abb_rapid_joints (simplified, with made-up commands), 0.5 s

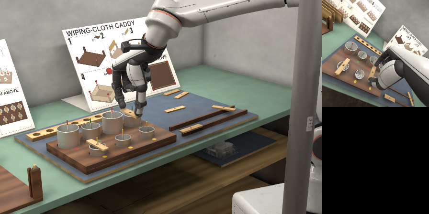R joints -60 -8 114 -48 59 41, 377 402 937, 0 -1 -100, 95 32 0, 32, tips 22 33 177, 21 109 178, 9 63 92, -14 60 82, -31 59 75. Torso joints 322. Base. Camera -908 773 1413, 89 -32 -34, -34 -94 -1
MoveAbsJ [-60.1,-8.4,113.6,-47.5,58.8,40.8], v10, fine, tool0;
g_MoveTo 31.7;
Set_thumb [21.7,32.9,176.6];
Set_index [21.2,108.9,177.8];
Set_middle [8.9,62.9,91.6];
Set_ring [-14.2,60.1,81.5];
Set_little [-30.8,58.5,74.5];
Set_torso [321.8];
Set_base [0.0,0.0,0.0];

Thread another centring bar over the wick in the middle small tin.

MoveAbsJ [-62.9,-7.3,114.1,-47.0,56.5,42.5], v80, fine, tool0;
g_MoveTo 16.7;
Set_thumb [22.1,37.6,175.8];
Set_index [22.2,104.5,178.0];
Set_middle [8.8,62.9,91.5];
Set_ring [-14.3,60.5,81.2];
Set_little [-29.8,57.7,75.3];
